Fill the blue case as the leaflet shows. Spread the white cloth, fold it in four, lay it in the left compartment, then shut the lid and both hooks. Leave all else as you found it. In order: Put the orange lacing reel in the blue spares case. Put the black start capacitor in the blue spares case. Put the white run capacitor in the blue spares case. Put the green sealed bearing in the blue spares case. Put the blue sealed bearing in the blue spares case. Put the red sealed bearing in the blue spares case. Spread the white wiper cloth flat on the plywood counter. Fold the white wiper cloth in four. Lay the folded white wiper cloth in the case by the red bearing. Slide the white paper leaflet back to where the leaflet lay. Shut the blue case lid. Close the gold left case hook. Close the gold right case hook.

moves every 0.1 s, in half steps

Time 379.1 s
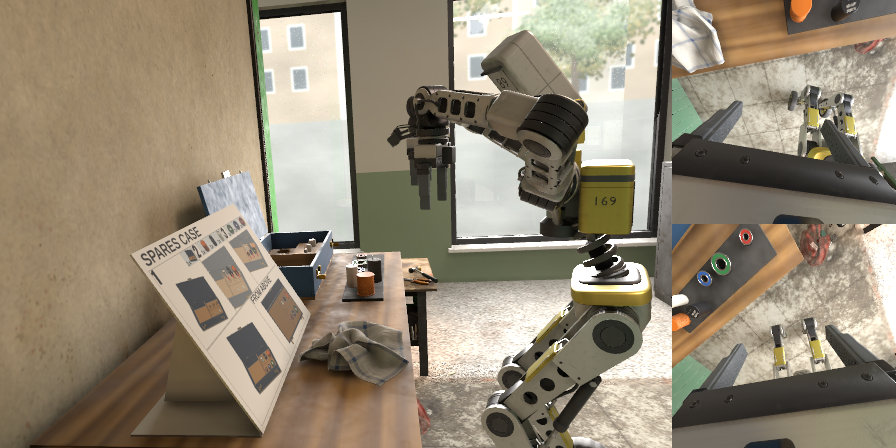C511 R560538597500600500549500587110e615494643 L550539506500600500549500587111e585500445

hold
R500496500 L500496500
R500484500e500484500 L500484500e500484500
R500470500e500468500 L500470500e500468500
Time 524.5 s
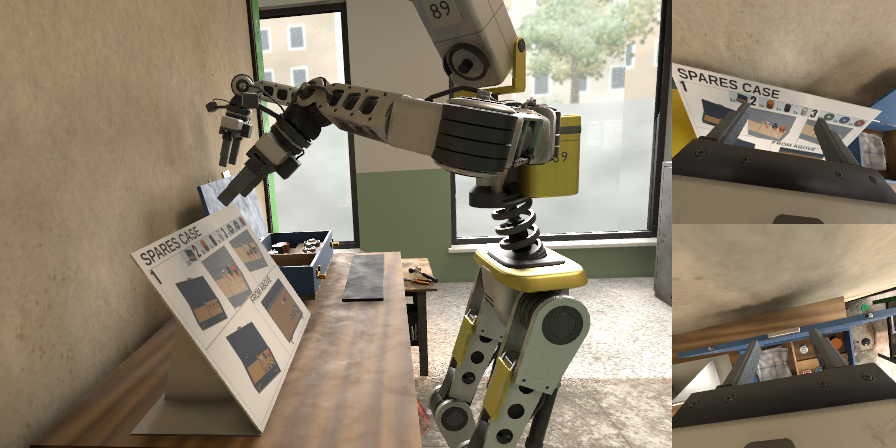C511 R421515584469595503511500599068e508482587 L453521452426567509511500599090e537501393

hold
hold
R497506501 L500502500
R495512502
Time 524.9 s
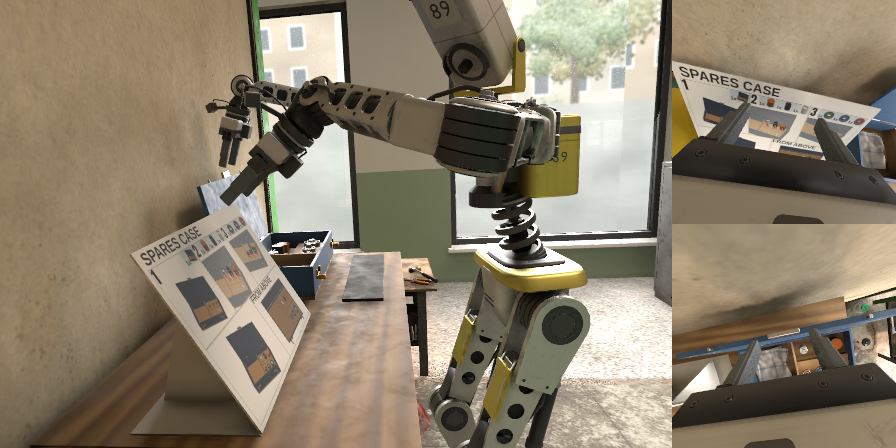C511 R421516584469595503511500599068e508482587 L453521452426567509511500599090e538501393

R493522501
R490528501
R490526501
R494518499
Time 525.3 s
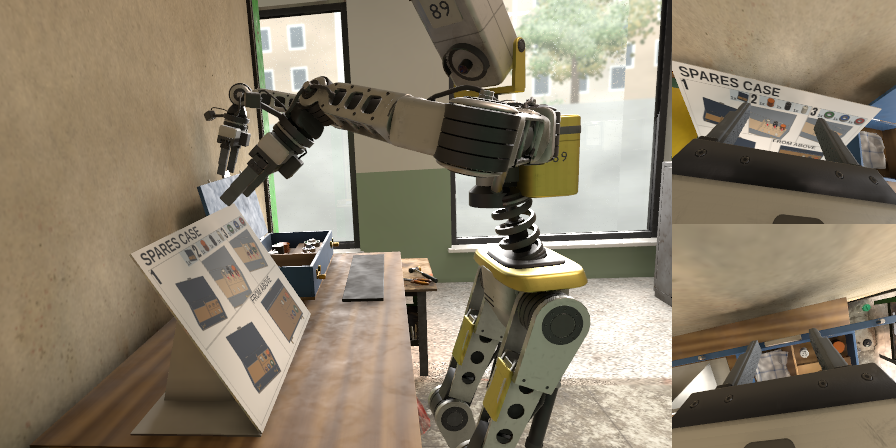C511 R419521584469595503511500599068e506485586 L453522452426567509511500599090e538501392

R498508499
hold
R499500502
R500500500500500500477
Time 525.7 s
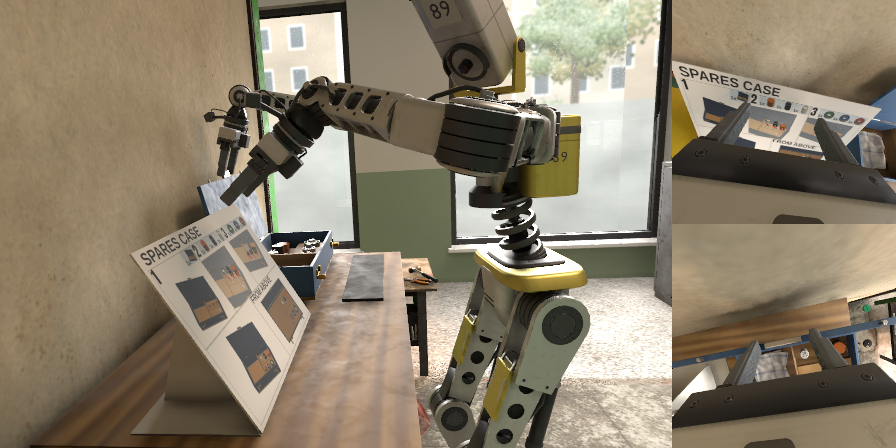C511 R419521584469595503511500599068e506485586 L453522452426567509511500599090e538501392

hold
hold
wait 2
R499500502500500500493
R499500502500500500504
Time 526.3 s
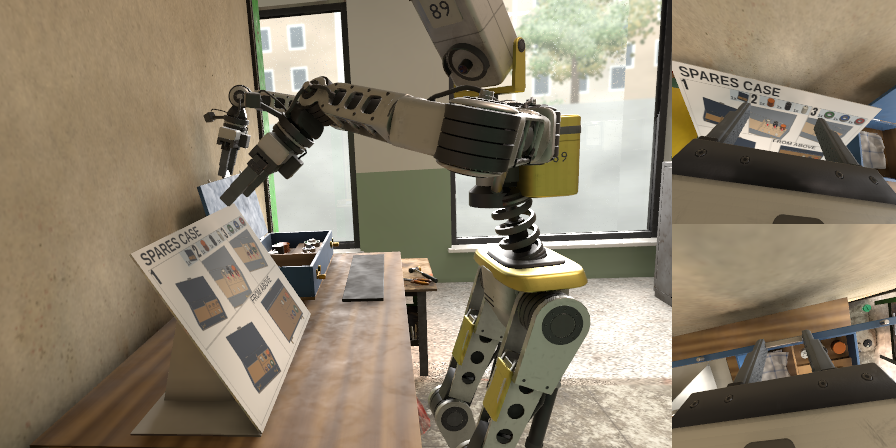C511 R419522584469595503511500599050e506485586 L453522452426567509511500599090e538501392

hold
hold
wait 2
R512496500 L506504510500500500460
R529494498 L513508518499500497460
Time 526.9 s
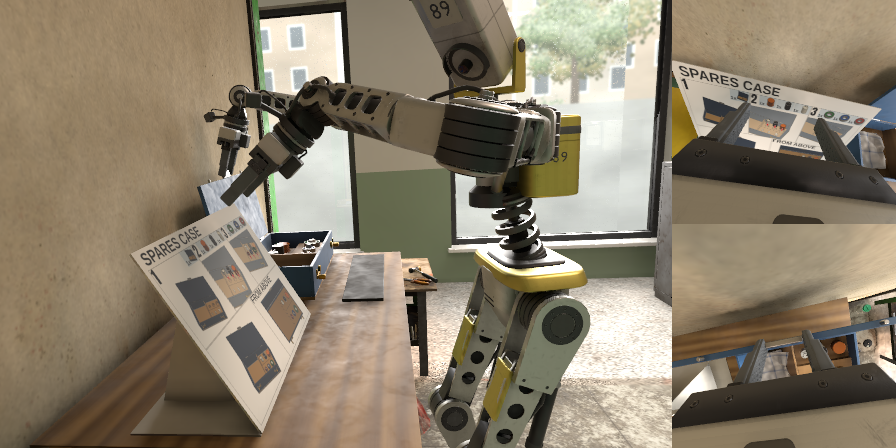C511 R420521584469595504511500599050e507485588 L454522452426567509511500599085e538501393

R551494494 L522514531498500495460
R568494492 L529520539499500493479
R583500491e553490582 L534524549499500493500
R591506489e557492578 L538528555499500490500e476496523
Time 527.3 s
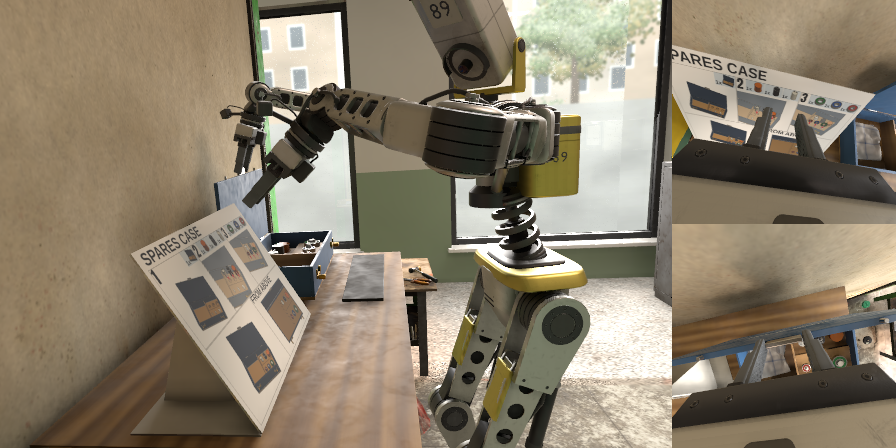C511 R433520583468595504511500599050e516483606 L459526461430570508512500599033e534501395

R598516488 L541528557499500490500
R595524489 L540528559499500490500
R593534490 L540530559499500490500
R588542490 L538530558499500490500
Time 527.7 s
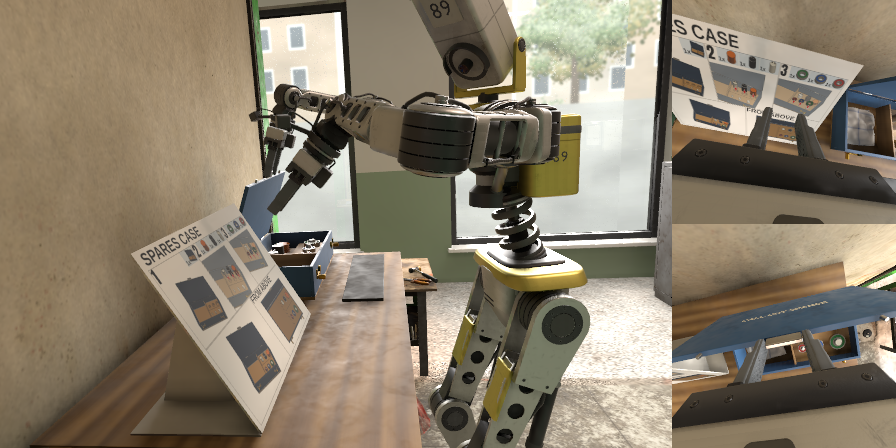C511 R451523581468595504511500599050e528485620 L467531472434575508511500599033e527501402

R586550491 L541530557499500490500
R580558492 L541530557500500488500
R574566491 L542530560500500488500e464498548
R568572492e535524524 L540530559499500490500
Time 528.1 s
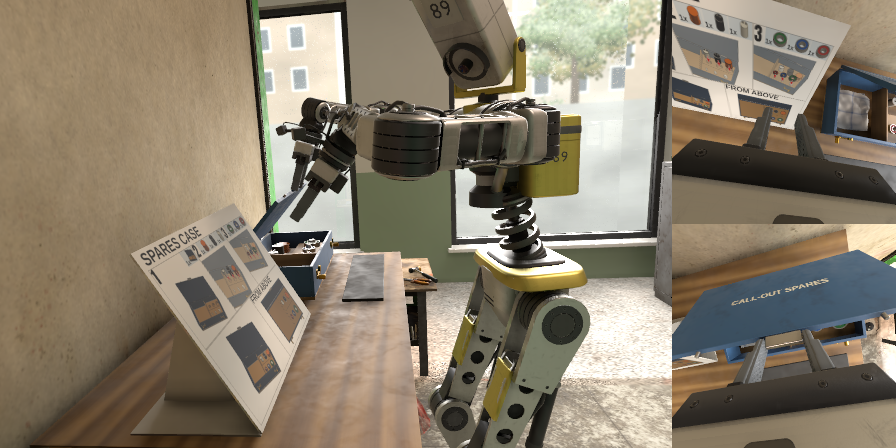C511 R471536578468595504511500599050e538491628 L477539486441580507511499599033e519502411

R560578495e530520519 L540528559499500490500
R551582494e523526515 L541528557500500488500
R544586495e516532512 L540530559498500487500
R537590495e513526510 L540530559497500489500
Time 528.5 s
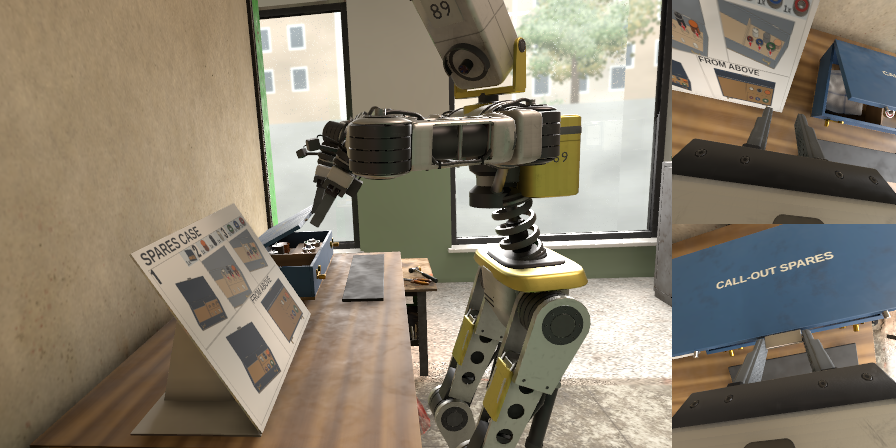C511 R483553577469595504511500599050e543496632 L486545499447585506511500599033e512503423

R527586497 L537530557499500490500
R519576499 L534532558500500491500
R512558500 L524536559499502490500
R507540499 L513542558499502490500
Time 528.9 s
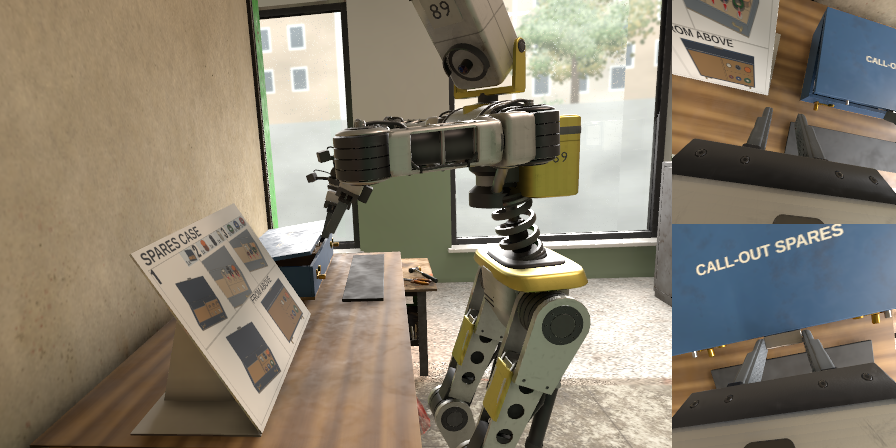C511 R487568576468595504511500599050e544501633 L492551510453588505511500599033e507507437

R504526500 L504546558499500490500
R502518501 L500548557500500491500
R502512501 L497548558500500491500
R502508501 L497548558499500490500
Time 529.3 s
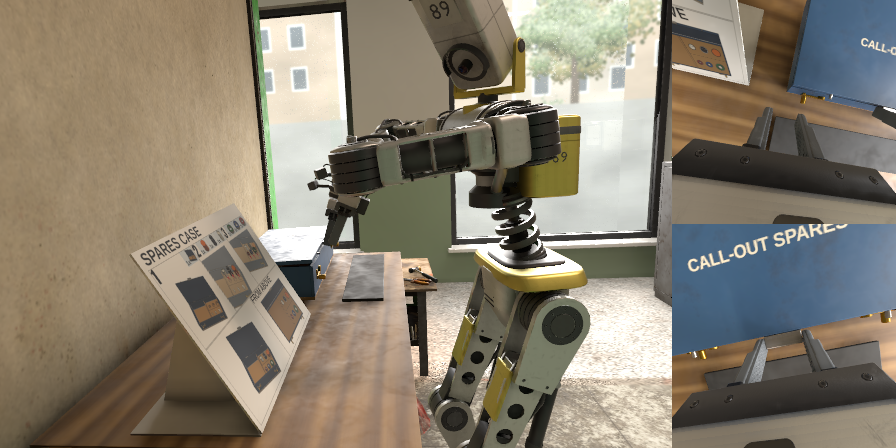C511 R488573576469595504511500599050e543502633 L493561522459591504511500599033e506513450

R502506501 L496550553499500490500
R502506501 L493552544499500493500
R502506501 L490552531500502496500
R502504501 L488550518e505516516
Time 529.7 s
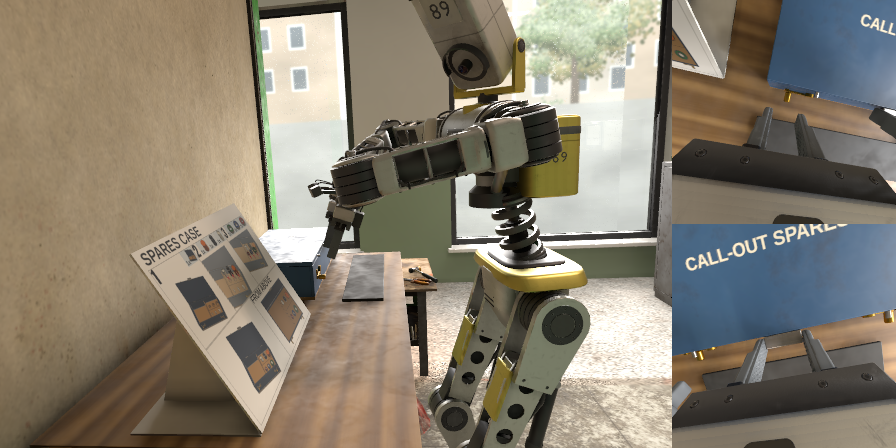C511 R488575576469595503511500599050e543503633 L491573533466594503511501599033e507519459

R502504501 L486542508
L489530503
L495518502
L497506501
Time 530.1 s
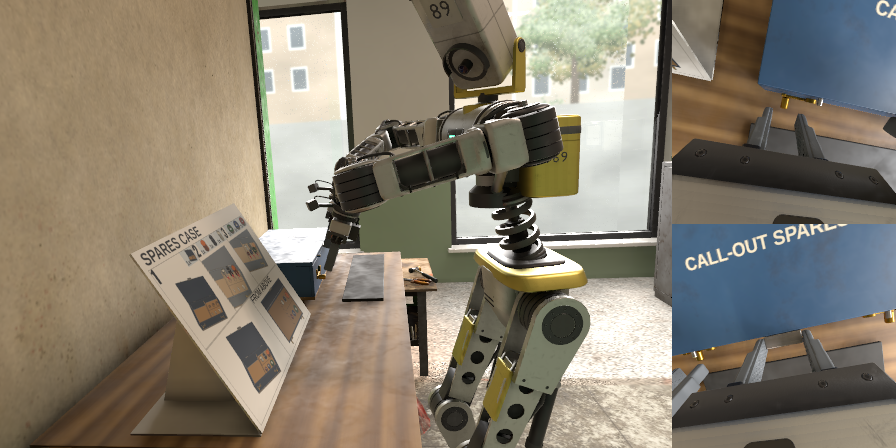C511 R488575576469595504511500599050e543503633 L489580534466594504512500599033e507521461

hold
hold
L497506501
L495516502
L490528501
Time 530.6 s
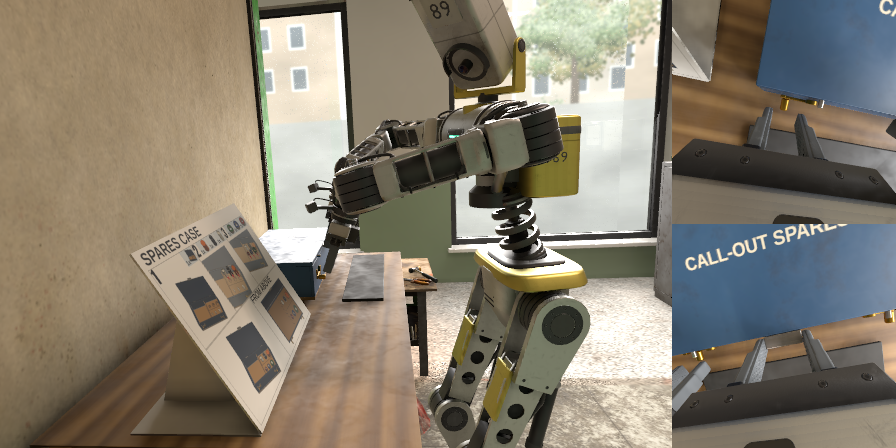C511 R488575576469595504511500599050e543503633 L488582535466594504512500599033e508522461

L487534502
L490530501
L493522501
hold
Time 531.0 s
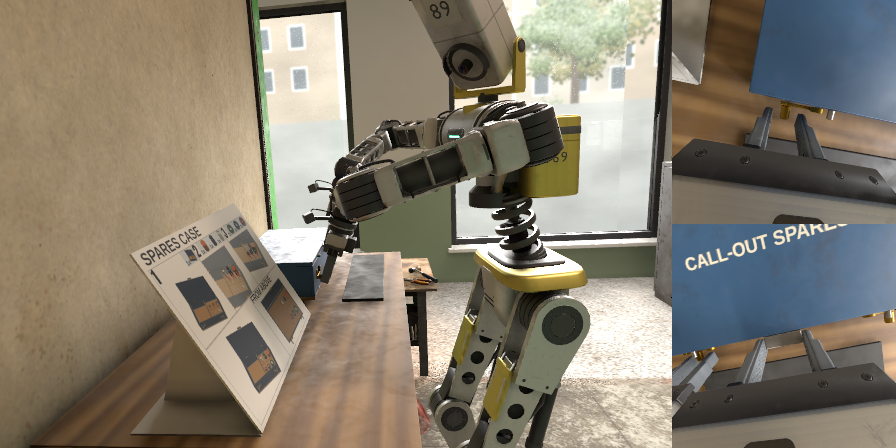C511 R488575576469595504511500599050e543503633 L486588535466594504512500599033e509525461

hold
hold
L499500502500500500477
hold
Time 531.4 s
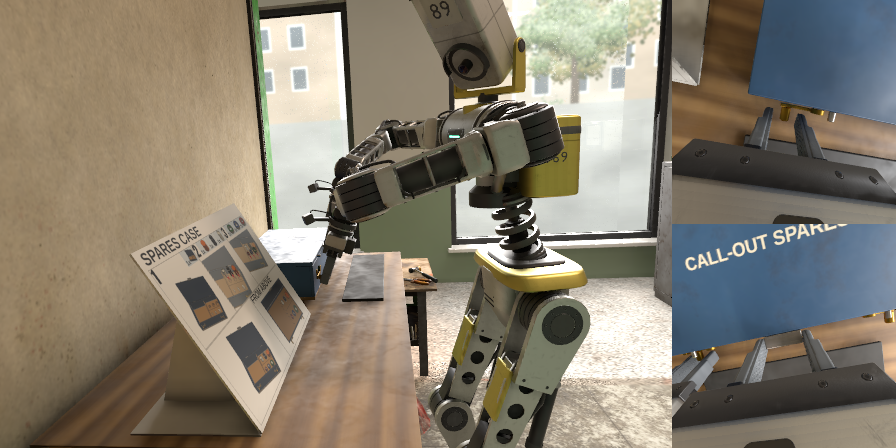C511 R488575576469595504511500599050e543503633 L486588535466594504512500599018e509525462

L500500500
L501500503501500498497
hold
L501500503500500500497
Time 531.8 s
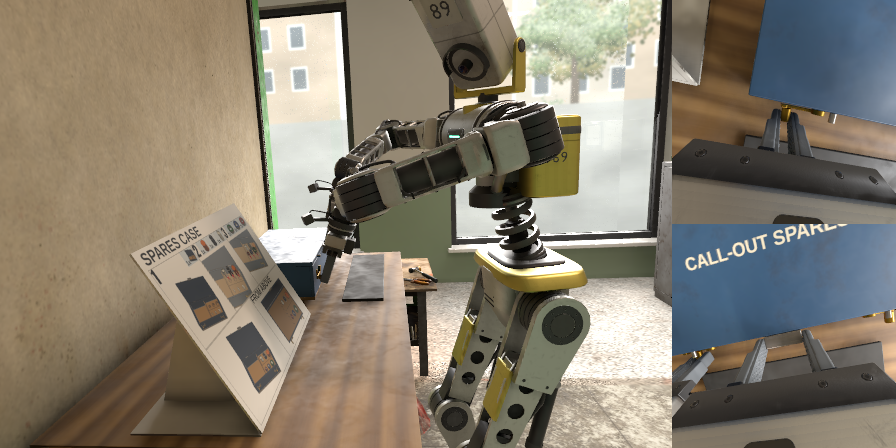C511 R488575576469595504511500599050e543503633 L486588535466594504512500599012e509525461

L501500503502500501497
L501500503502500501504
hold
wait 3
L502492501
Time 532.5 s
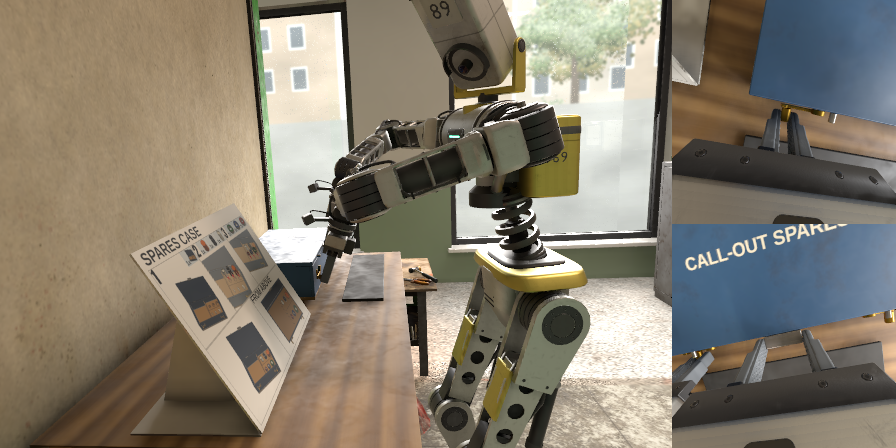C511 R488575576469595504511500599050e543503633 L486588535466594504511500599012e509526461

L501484503
L502470505
L501462510
L504460518
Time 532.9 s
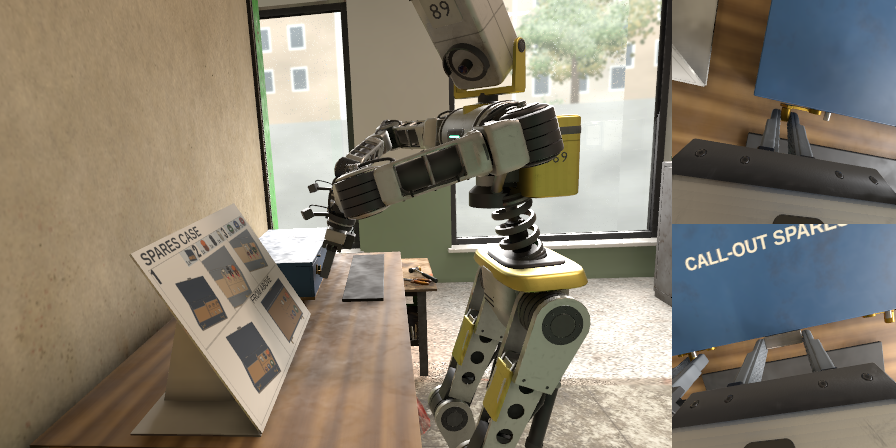C511 R488575576469595504511500599050e543503633 L485584534466594503511501599012e508524461

L505464528
L506468538
L507476545
L507486545e502490529
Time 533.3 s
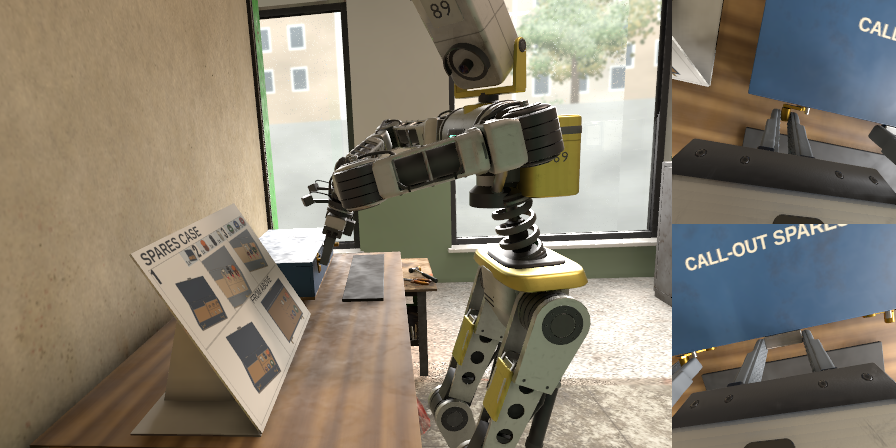C511 R488575576469595504511500599050e543503633 L486577538465594502511502599012e508520466

L505498532504502497500
L503502520
hold
hold
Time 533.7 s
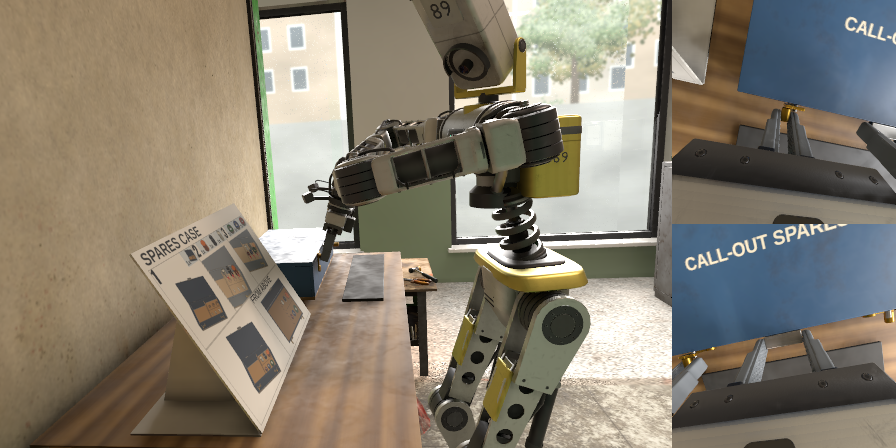C511 R488575576469595504511500599050e543503633 L486576541466594502510502599012e508519468

R500504500499500497514 L502502513
R502502501 L503502511
R503490502500500500500 L502502508
R507478504 L502502505503502499517
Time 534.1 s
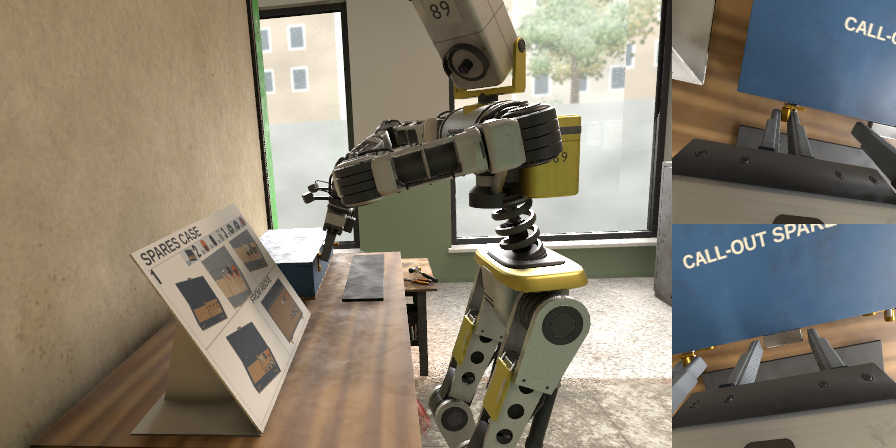C511 R489575576469595503511500599064e544503633 L486576541466594503511501599012e508519468

R514472519
R520474539 L502500505
R524484564501500503500 L504490505
R525498583501500503468 L505476507
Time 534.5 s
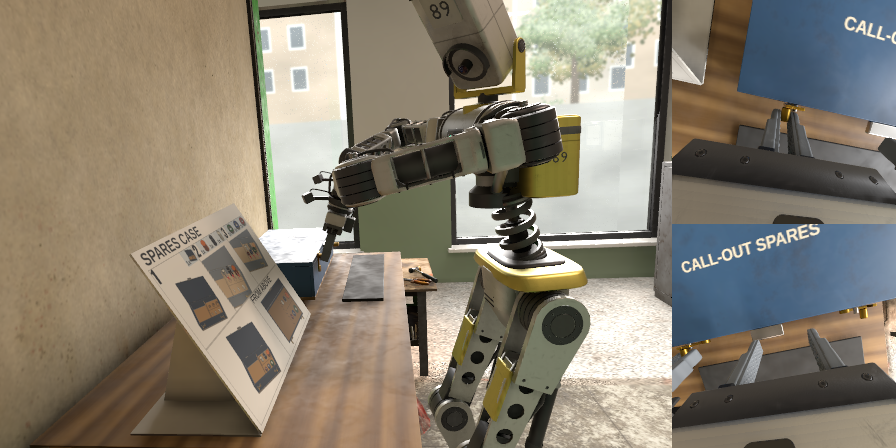C511 R492569584469595504511500599064e555503637 L486576541466594503511501599024e508519468

R526506593 L492464518
R526508593499500502500 L474464534
R525508594501500503500 L457476547
R524510592 L454492550
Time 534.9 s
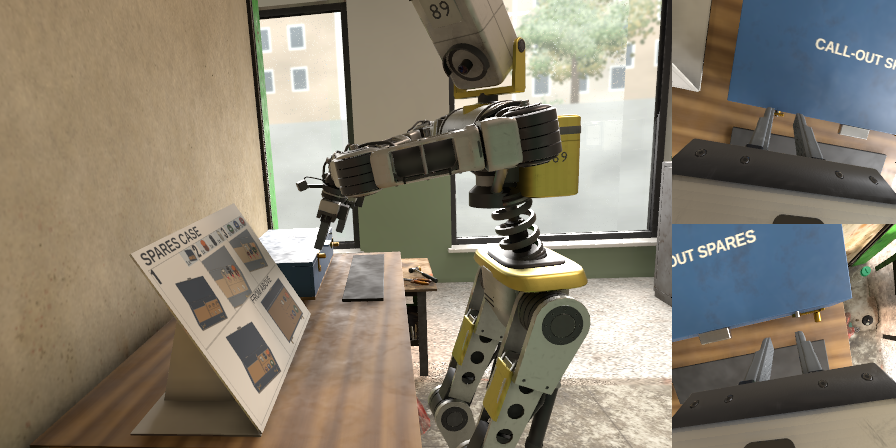C511 R498571604467594503511500599032e576505640 L482569548466594504511500599029e509516474

R515522575 L467510534
R504536555501500503500e525506496 L482522515
R494540531e501506498 L493524505
R489534512e486502501 L499518502
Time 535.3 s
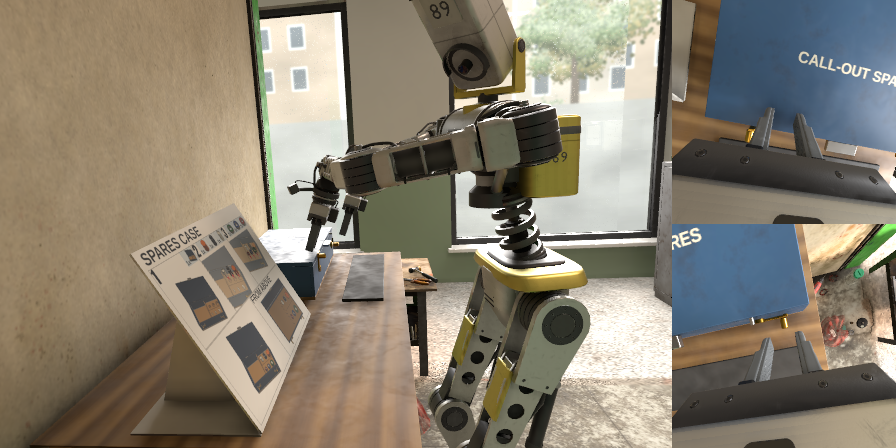C511 R499577617466594504511500599032e583507640 L477572553466594504511500599029e511517480

R492520502
hold
hold
hold
R497508501
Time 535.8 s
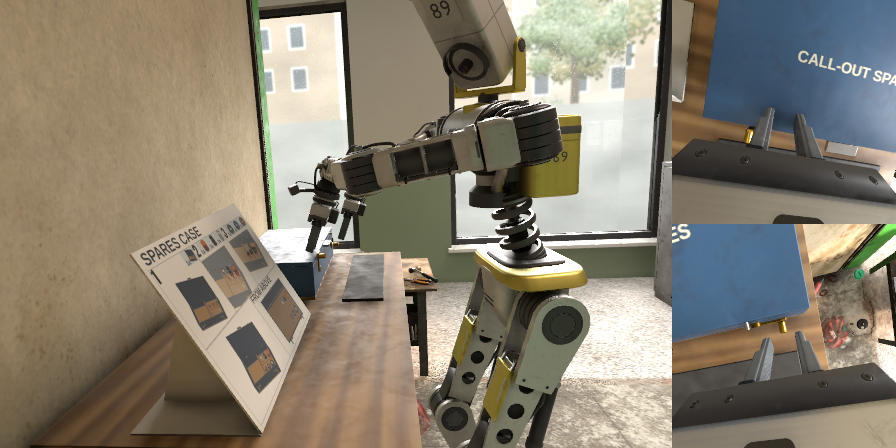C511 R498580617466594504511500599032e581506640 L477572553466594504511500599029e511517480

R493516501
R490528501
R487536502
R490532501
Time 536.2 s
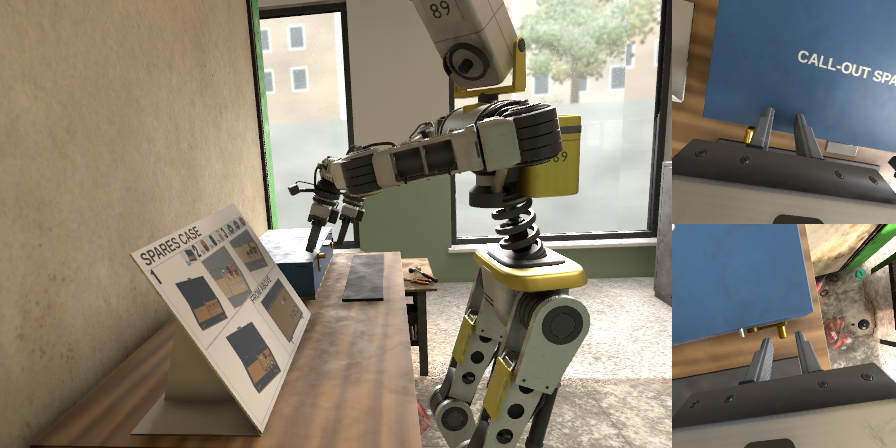C511 R496585617466594504511500599032e577506640 L477572553466594504511500599029e511517480

R493520501
R496510500
hold
hold
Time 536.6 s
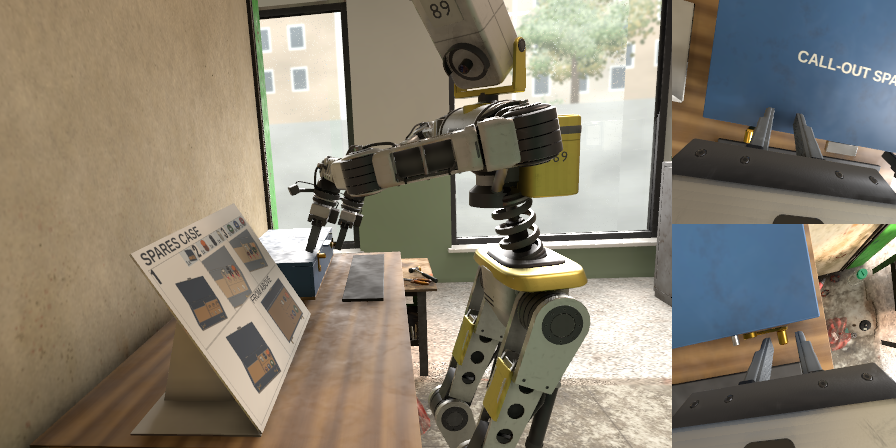C511 R495588617466594504511500599032e574506640 L477572553466594504511500599029e511517480

R500500500500500500477
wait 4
R498500499500500500497
R498500499500500500504
hold
hold
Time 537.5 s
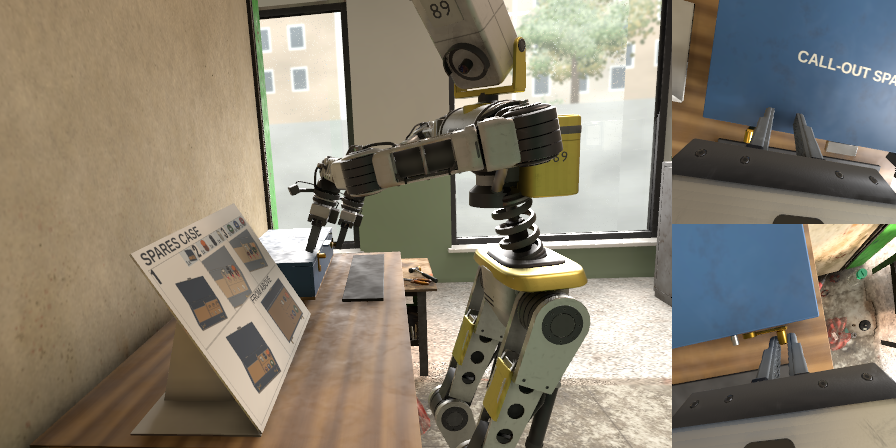C511 R495588617466594504511500599011e574506640 L477572553466594504511500599029e511517480

R500492500
R498484499
R497472496
R498466492
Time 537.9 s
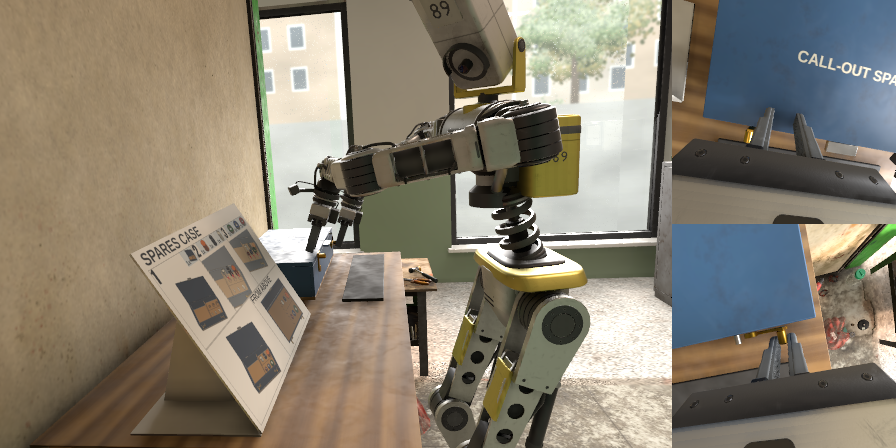C511 R495585618466594505512499599012e576506640 L477572553466594504511500599029e511517480

R495464484
R496466475497500501500
R494472465
R494480458
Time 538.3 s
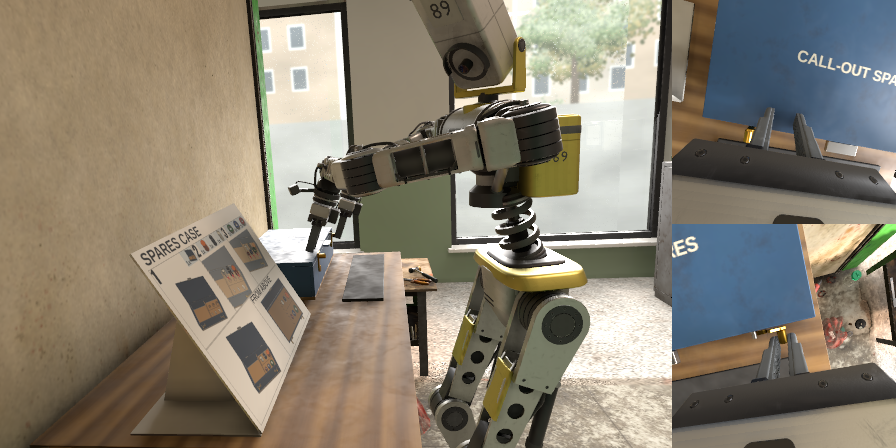C511 R495578616466594506513498599012e577506640 L477572553466594504511500599029e511517480

R493488459
R494498469
R496502482
hold
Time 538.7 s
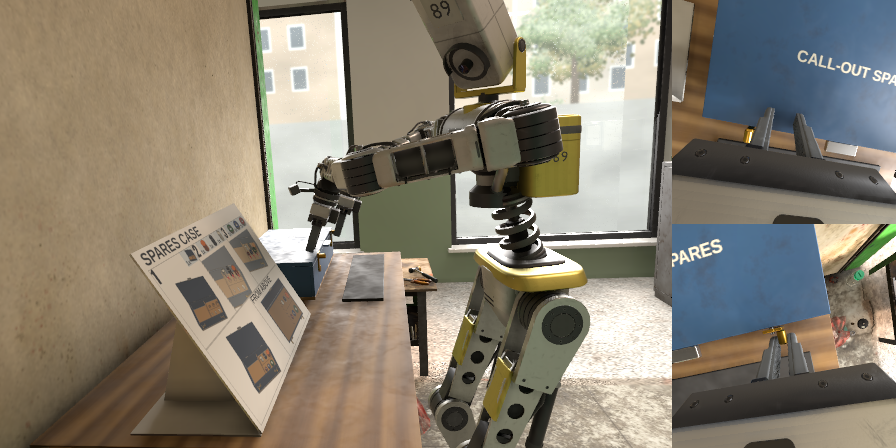C511 R495576611466594505513499599011e575505640 L477572553466594504511500599029e511517480

hold
R497502489
R498502492
R498502495
R497502496498498499517
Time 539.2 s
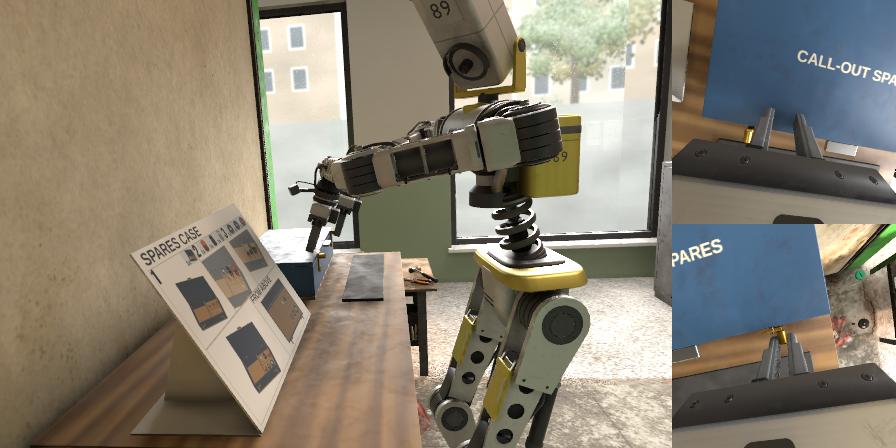C511 R495576611466594505512499599011e575505640 L477572553466594504511500599029e511517480

L503496495
R499500497 L509482491
R506488501 L519458483
R514468503499500502540 L532442472500500500540e484472463
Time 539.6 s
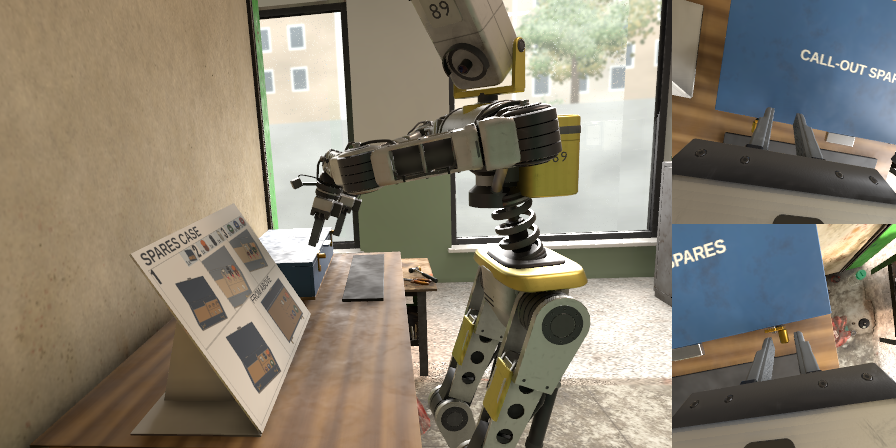C511 R495574611466594504512500599043e576505640 L480566550466594504511500599032e510515478

R525442509500500500540 L545438456500500500540e481468448
R535420515500500500511e558516496 L555438443500500500524e483474440
R541408521e560520490 L558440436e484476438
R542410523e552518490 L558444438e489476446
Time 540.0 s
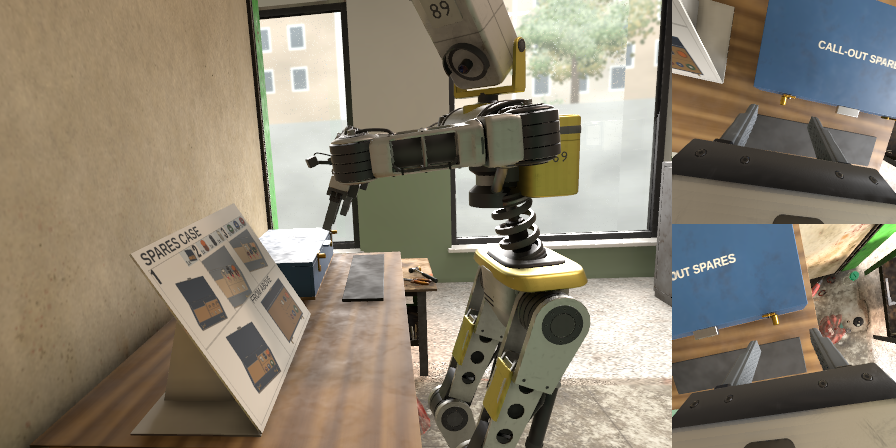C511 R503557614465594504512500599069e587508639 L492553538465594505512500599071e506509466

R535428520e534510492 L543458451
R523450513e519510495 L529472468
R510474506 L514486483
hold
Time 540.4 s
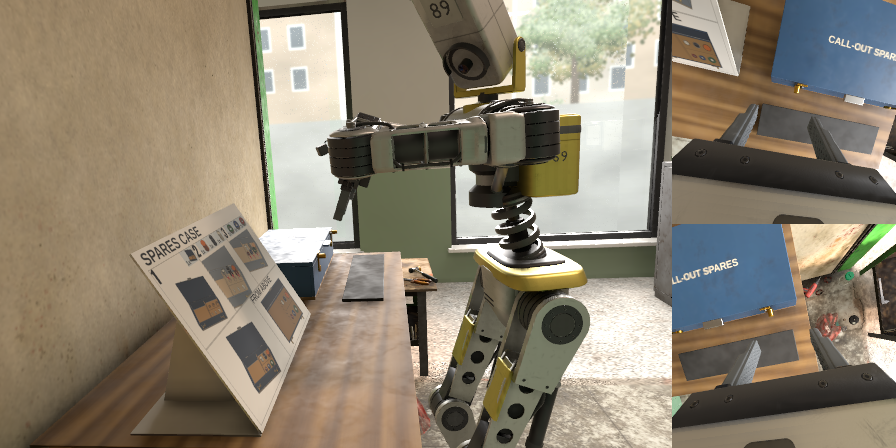C511 R507548617466594504512500599069e593510638 L497548532466594504512500599071e505506460

hold
hold
hold
hold
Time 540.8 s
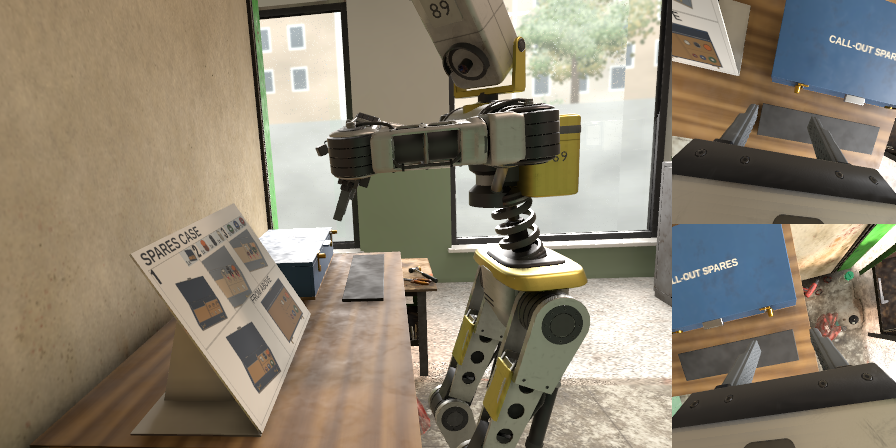C511 R507548617466594504512500599069e592510638 L497548532466594504512500599071e505506460

hold
hold
hold
hold
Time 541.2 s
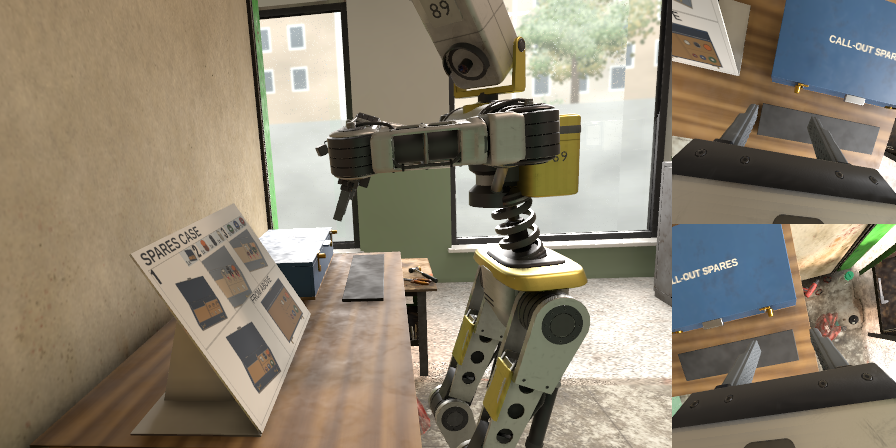C511 R507548617466594504512500599069e592510638 L497548532466594504512500599071e505506460

done
